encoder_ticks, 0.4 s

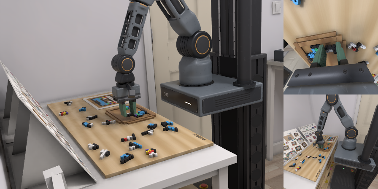R joints -5 26 130 0 24 -86, 396 30 832, -1 0 -100, 100 1 -1, 29. Torso joints 485. Base. Camera 832 1145 1208, -40 -88 -25, -90 43 -8
1991,2347,3529,2052,2322,1073,29,485,0,0,2048

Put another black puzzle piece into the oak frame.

1994,2358,3522,2046,2315,1073,23,485,0,0,2048
